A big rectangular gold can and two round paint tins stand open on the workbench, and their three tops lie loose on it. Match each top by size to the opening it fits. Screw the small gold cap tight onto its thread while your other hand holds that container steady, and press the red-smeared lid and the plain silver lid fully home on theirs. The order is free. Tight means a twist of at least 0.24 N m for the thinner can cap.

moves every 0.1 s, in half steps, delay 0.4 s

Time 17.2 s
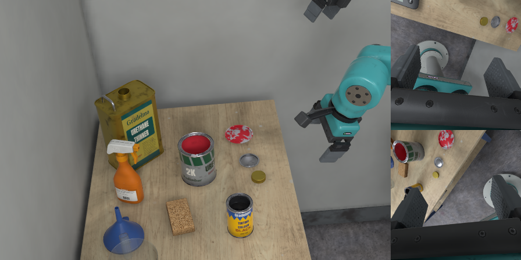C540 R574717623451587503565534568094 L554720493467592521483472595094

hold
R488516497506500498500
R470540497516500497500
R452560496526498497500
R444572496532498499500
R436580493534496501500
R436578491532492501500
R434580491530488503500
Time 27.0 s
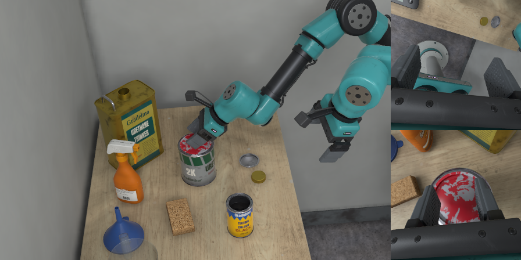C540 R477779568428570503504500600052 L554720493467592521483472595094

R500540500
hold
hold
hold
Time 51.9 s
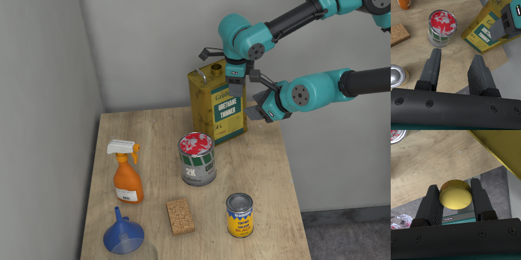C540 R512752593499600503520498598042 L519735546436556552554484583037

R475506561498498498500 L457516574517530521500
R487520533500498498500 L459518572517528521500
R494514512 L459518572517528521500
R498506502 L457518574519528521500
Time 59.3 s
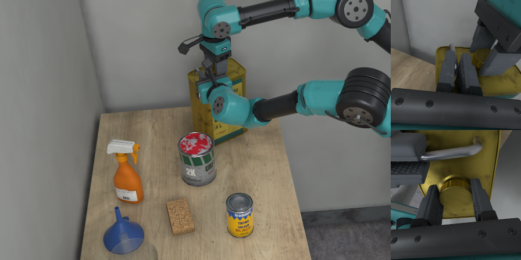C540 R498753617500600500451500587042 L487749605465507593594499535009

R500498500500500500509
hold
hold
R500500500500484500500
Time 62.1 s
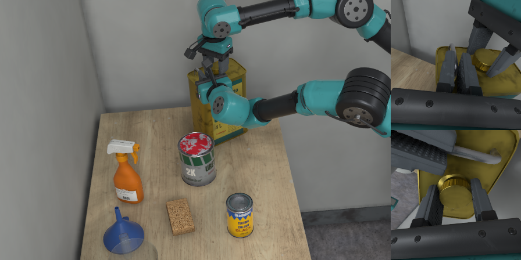C540 R498753617500600500423500563042 L487749605465507593593499535009

hold
R496500504500504502510 L506500496498502502511
hold
hold
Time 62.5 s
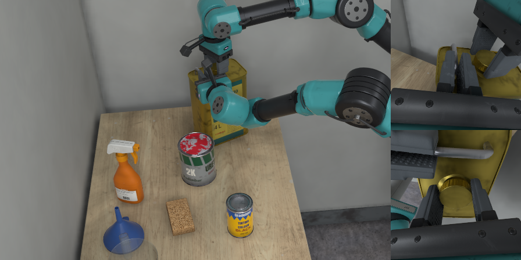C540 R498753616501600500437500577042 L487749605465507593593499536008

hold
R500494500 L500500496
R500472500502496500500 L511496468
R500450500506488500500 L525494439500502498514
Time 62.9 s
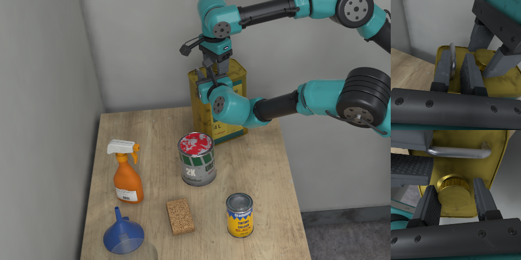C540 R498753617500600500438500578053 L488749605465507593594500535019

R500458500516466503500 L535492423490506494500
R500478506526442503503 L543496420479512485530
R500486506532434501500 L545498426473514483500
R498488504532432499500 L545502432469512483529
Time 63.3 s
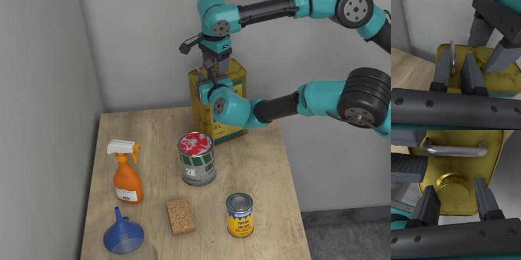C540 R498750617500600501437500578052 L489749602465507593594500535019

R498490504532432495500 L545502434467508485500
R500488506532434493500 L543500436465504486520
R500488504534434489500 L543502434462502488500
R498488504535436487500 L543502436462498492500
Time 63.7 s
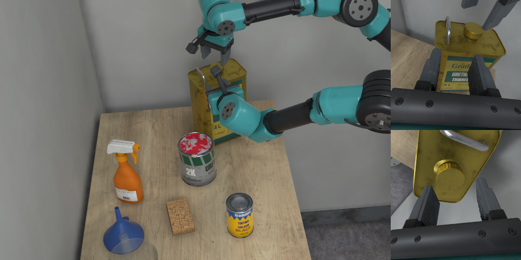C540 R497743618495598517413487548055 L498748585473522594596496529046

R498488504535436485500 L541500434464494496500
R500488504537434484500 L541498432464492498500
R498490502537436480500 L532500441472492499500
R498488504537440480503 L524498461482494499500
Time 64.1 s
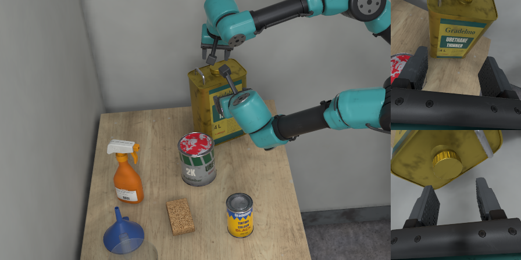C540 R497741619486592536401487495055 L508748571480548585596493527075

R498490502539440478500 L513500481490496500500
R500490502539440476500 L504500494
R500488502539442476500
R500488502541444476500
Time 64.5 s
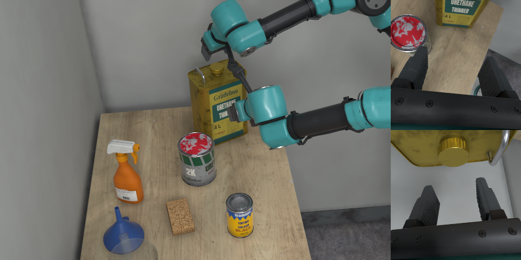C540 R497738619476583551416508447055 L516748557476567570594499533075

R500490500541446474500
R500492500543446472500 L500500500
R502494498545446470500
R504496498543448470500
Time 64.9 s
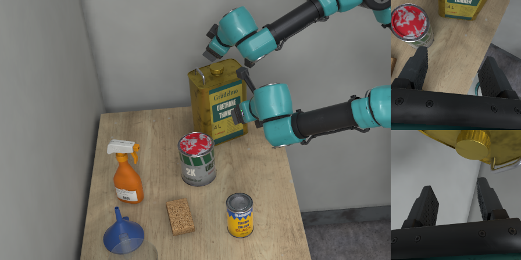C540 R497735620464571560451540423058 L518748555475570567594500535075

R504498496545448468500
R502502496547450468500
R500504498547452470500
R500506498549452470500
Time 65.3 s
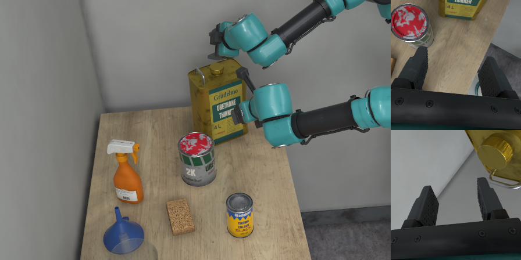C540 R497734619452560564495571430058 L518748555475570567594500535075

R500506498551452468500
R500506498551454468500
R498506498551456470500
R498506498553458470500
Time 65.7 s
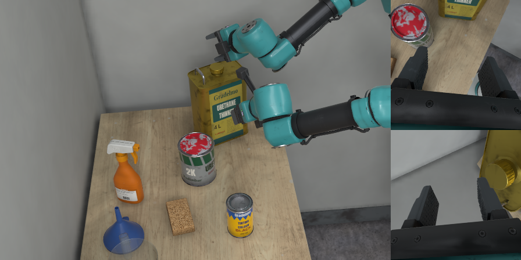C540 R497734619440550562536587465058 L518748555475570567594500535075

R498508498555458470500
R498508498555458470500
R498510498557458472500
R498508498557460474500
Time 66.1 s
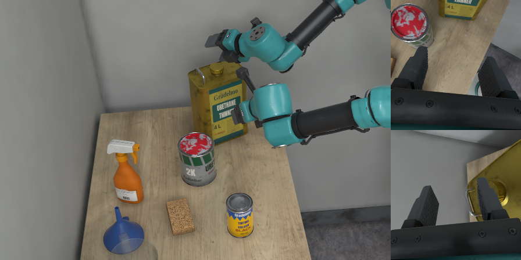C540 R497735618429542557560579516058 L518748555475570567594500535075

R500510498559462474500
R498512498557464476500
R498522498543472482500
R500532500526482489500
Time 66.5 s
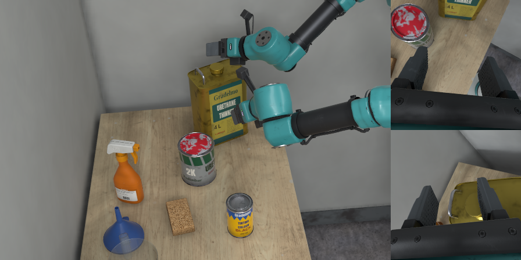C540 R497737617421535549561547564058 L518748555475570567594500535075

R500540498512492495500
R500542500
R498526500500500500500
R500508500500500500460
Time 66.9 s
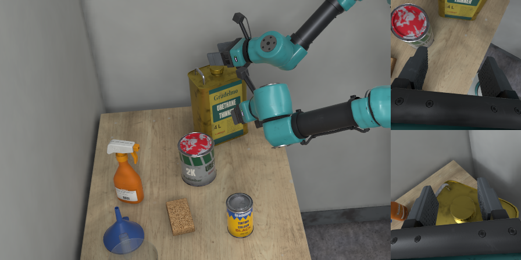C540 R497740617414531541545506589058 L518748555475570567594500535075

R500500500500500500460
R500500500500500500460
R500500500500500500460
R500500502500500500490
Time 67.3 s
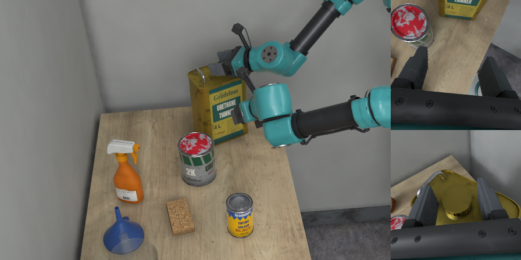C540 R497748617414531540542500591058 L518748555475570567594500535075

R500500502500500500490
R500500502500500500490
hold
hold
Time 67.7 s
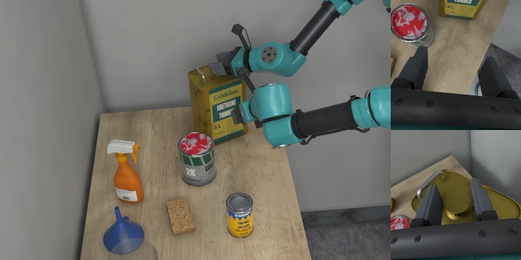C540 R497748617413531539541500591043 L518748555475570567594500535075

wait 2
R500486502
R500472502
R494456498
R486456493
R476466489500498502500
R467480487500496502500
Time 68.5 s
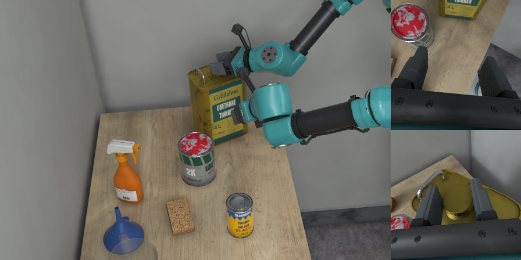C540 R497748617414532539541500591043 L518748555475570567594500535075

R455490482500494502500
R443492480500492504500
R433492475502492504500
R423494473502490502500
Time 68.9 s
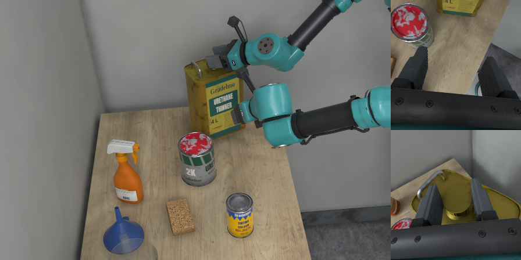C540 R493741616414532539541500591043 L518748555475570567594500535075

R415494468500490502500
R409492466500490502500
R405492464500488502500
R407492468500488502500
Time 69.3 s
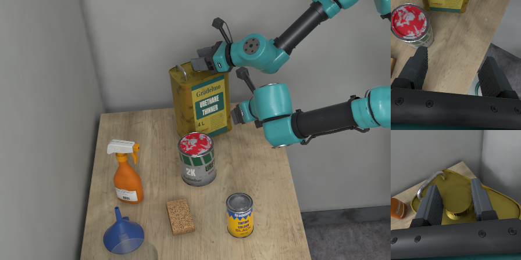C540 R481740611411532534536500593043 L518748555475570567594500535075

R411492468502490502500
R411494468502490502500
R419498469500490502500
R429500473500492502500
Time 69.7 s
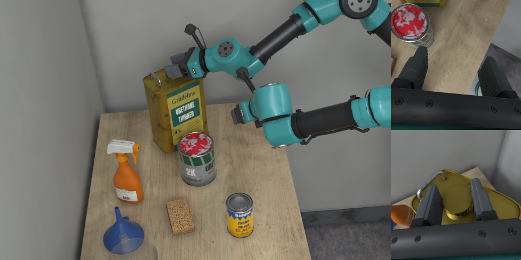C540 R461740604409532527528500596043 L518748555475570567594500535075

R441504479500494502500
R451510482500494502500
R461510486
R471510487502496502500
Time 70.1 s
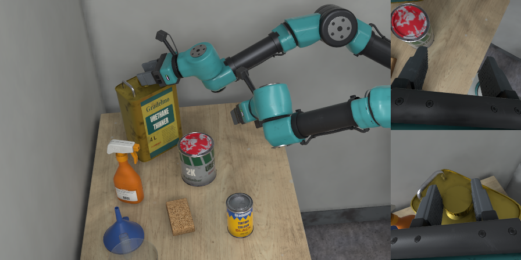C540 R441741597407532519520500598043 L518748555475570567594500535075

R482508491
R492506496
R498502500
R500500500
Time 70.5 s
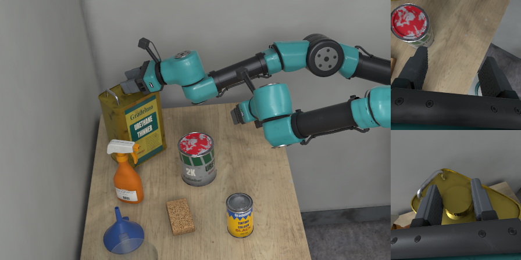C540 R430745594407532515516500599043 L518748555475570567594500535075

hold
R498500500500500502519
hold
hold
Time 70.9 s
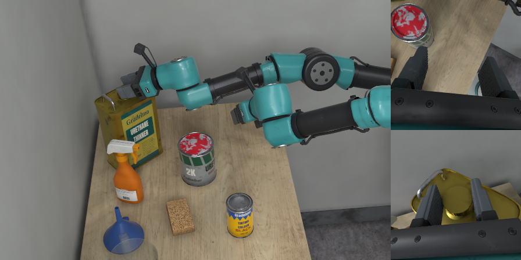C540 R427747592406532514515500599043 L518748555475570567594500535075

hold
hold
hold
hold
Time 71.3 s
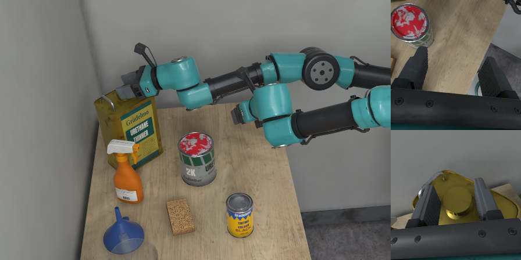C540 R427747593406531514515500599056 L518748555475570567594500535075

hold
R516480499
R534460495500500498512
R554448496498498492500
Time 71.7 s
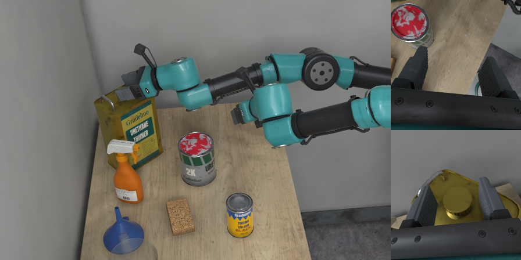C540 R427748593406531514515500599062 L518748555475570567594500535075

R562458495499494484518
R570460499497492478500
R568476499497490476500
R554486498497492480500
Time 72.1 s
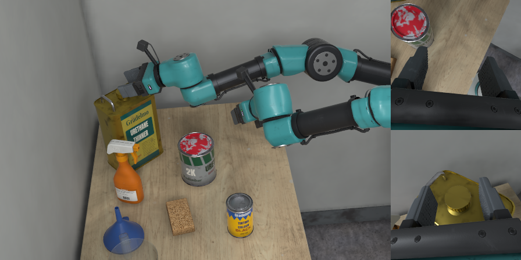C540 R431743592406531515515500599066 L518748555475570567594500535075

R538490502499494486500
R518496499
hold
hold
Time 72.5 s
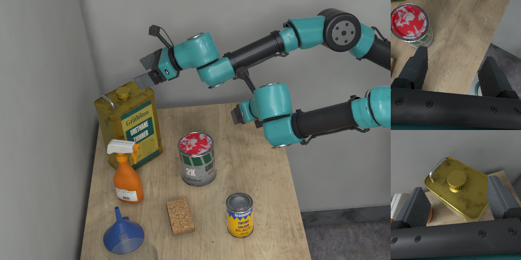C540 R445735591411544509510500600084 L518748555475570567594500535075

hold
hold
hold
hold
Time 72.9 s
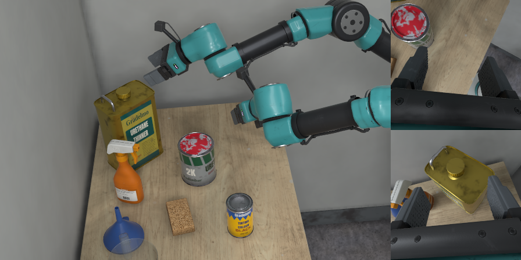C540 R450734592413550506507500600084 L518748555475570567594500535075

hold
hold
hold
hold
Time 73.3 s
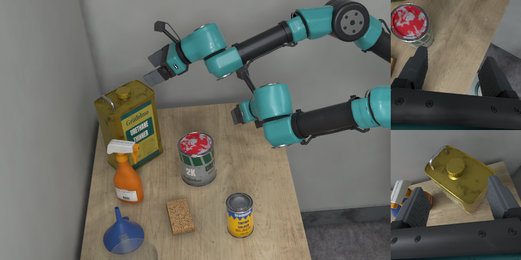C540 R450734592413550506507500600084 L518748555475570567594500535075

hold
hold
hold
hold
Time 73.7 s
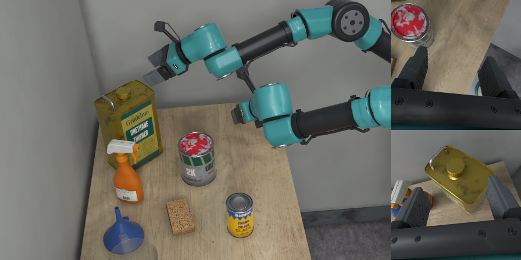C540 R450734592413550506507500600084 L518748555475570567594500535075

hold
hold
hold
hold
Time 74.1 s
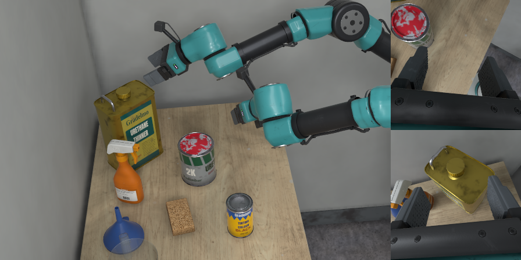C540 R450734592413550506507500600084 L518748555475570567594500535075

done
